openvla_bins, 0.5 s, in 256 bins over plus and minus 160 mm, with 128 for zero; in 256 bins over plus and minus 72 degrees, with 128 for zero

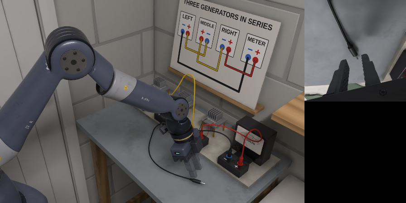R 134 213 954, 33 87 37, 49 -49 72, 25. Camera 760, 0 -83 -56

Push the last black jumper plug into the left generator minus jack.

131 154 140 128 117 121 58
